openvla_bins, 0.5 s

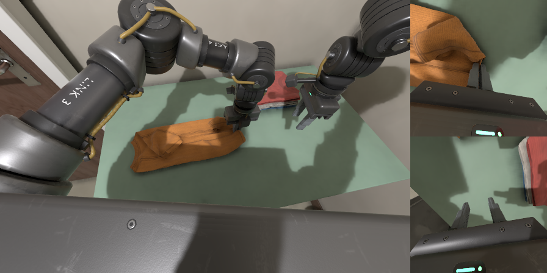R 300 -55 495, 0 51 86, 6 -86 51, 43. L 124 -29 611, 0 52 86, 98 -17 10, 4. Base. Camera 529, 0 -51 -86

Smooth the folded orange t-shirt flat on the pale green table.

128 128 128 128 128 128 99 128 127 127 128 127 127 46 128 128 128
